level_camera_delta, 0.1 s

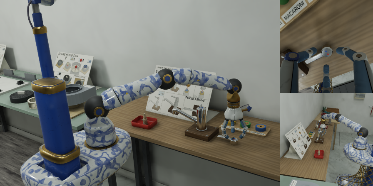R 395 825 1531, 1 100 0, -15 0 -99, 60, tips 0 -37 147, 33 19 146, -33 19 147. Camera 1659, -3 35 94, 100 9 0

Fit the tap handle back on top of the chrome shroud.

R501519498500502500491t500505500i497498500m504498500
